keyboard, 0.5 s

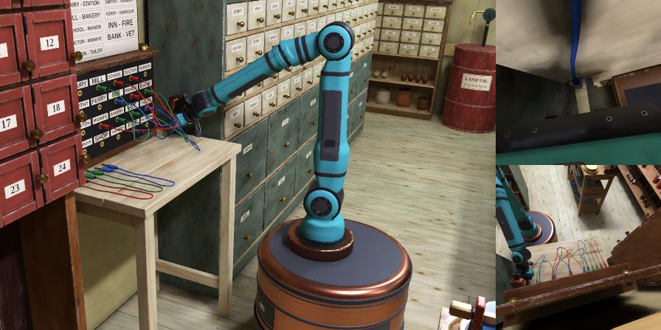R -283 661 2053, -61 65 46, -61 0 -79, 27. Camera 678, 1 36 93, 100 -4 0

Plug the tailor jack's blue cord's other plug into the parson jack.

> x27
